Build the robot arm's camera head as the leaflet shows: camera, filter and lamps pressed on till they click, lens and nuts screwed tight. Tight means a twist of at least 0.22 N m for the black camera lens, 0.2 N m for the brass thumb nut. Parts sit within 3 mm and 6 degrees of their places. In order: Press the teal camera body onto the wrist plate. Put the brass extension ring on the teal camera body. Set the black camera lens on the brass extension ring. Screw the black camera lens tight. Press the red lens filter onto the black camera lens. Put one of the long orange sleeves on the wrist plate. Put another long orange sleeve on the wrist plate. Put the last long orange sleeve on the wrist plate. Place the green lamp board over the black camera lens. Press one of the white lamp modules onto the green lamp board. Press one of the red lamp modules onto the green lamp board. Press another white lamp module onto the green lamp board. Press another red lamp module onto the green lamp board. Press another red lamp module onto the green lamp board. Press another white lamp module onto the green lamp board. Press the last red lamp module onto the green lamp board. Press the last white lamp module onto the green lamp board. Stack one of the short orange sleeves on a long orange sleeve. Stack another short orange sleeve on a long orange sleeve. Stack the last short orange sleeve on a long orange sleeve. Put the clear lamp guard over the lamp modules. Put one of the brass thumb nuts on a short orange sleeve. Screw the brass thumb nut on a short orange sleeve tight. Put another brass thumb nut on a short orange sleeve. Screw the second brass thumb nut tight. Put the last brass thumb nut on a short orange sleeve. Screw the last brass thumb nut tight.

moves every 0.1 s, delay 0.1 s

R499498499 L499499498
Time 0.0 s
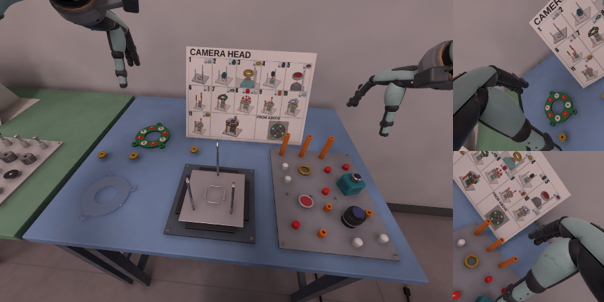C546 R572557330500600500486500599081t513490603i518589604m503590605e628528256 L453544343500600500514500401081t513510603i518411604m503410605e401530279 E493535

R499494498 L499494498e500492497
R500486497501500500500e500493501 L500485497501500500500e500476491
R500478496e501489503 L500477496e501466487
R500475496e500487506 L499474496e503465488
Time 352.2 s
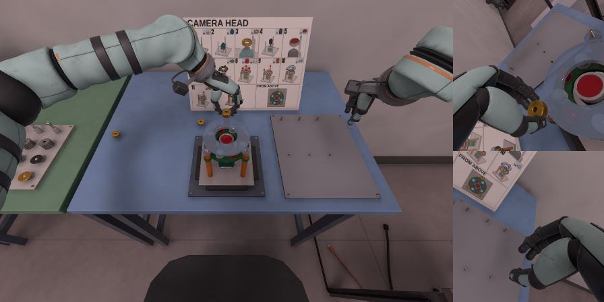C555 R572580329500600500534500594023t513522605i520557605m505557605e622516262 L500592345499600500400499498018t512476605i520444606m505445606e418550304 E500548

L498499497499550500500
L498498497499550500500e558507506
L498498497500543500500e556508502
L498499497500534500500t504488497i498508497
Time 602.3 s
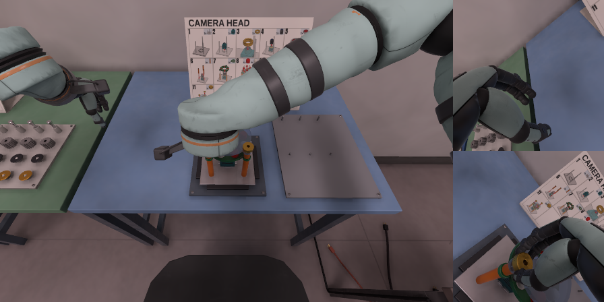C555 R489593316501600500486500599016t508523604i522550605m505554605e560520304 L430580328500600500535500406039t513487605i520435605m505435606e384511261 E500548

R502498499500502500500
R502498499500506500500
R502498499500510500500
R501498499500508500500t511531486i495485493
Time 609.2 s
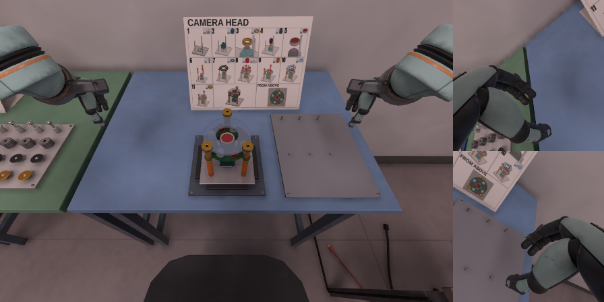C555 R572580329500600500533500594039t512513605i520566606m505565605e624520263 L430579328500600500535500406039t513487605i520435605m505435606e383511260 E500548

hold
R500498499
hold
hold
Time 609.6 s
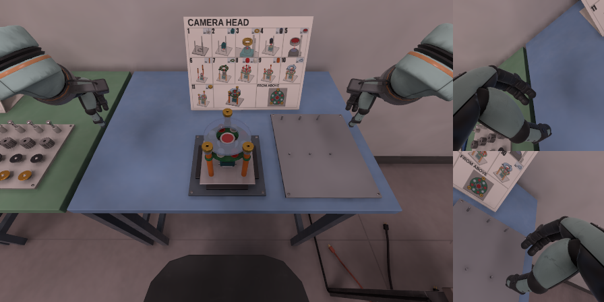C555 R572580329500600500533500594039t512513605i520566606m505565605e624520263 L430579328500600500535500406039t513487605i520435605m505435606e383511260 E500548

hold
hold
hold
hold
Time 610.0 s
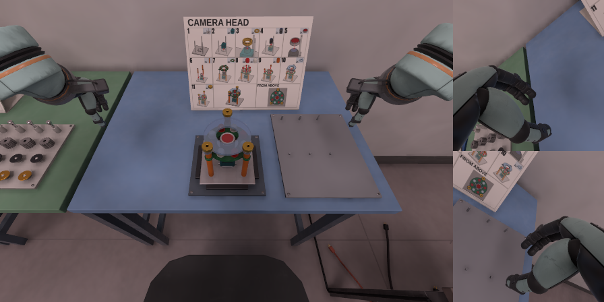C555 R572579329500600500533500594039t512513605i520566606m505565605e624520263 L430579328500600500535500406039t513487605i520435605m505435606e383511260 E500548

done
